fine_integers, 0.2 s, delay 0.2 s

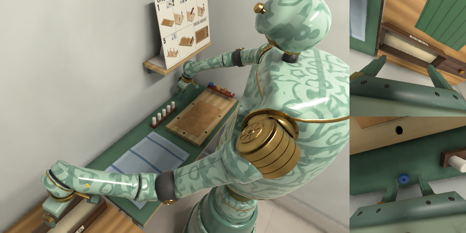R 476 -490 47, 20 -4 -98, 21 98 0, 50. L 530 418 180, 26 -1 -97, 0 100 -1, 110. Base. Camera 125 608 882, 24 -70 -67, -92 -38 6
47607,-49005,4719,3057,29167,-342,5000,52983,41845,17971,9,28822,-98,11000,0,0,0

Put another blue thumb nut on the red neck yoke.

48452,-50416,4358,3080,28864,-503,5000,52985,41843,17964,9,28825,-97,11000,0,-1,-1
